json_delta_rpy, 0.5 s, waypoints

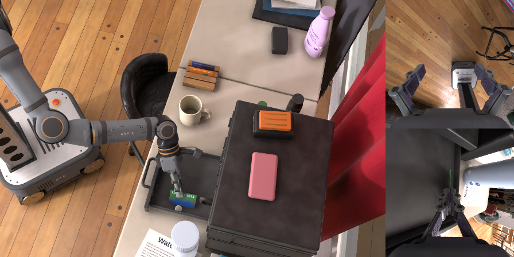R 345 -728 75, -15 -66 -74, -55 -56 61, 1. L 641 216 129, 0 0 -100, 0 -100 0, 106. Camera 122 -1111 1499, 24 35 -91, 85 -52 2

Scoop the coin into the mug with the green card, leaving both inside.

{"right": {"position": {"x": 1.6, "y": 2.7, "z": -3.4}, "rotation": {"roll": -9.9, "pitch": 9.8, "yaw": -0.8}, "grip": 0.00}, "left": {"position": {"x": -0.4, "y": -0.5, "z": 0.4}, "rotation": {"roll": 0.0, "pitch": -0.1, "yaw": 0.0}}}
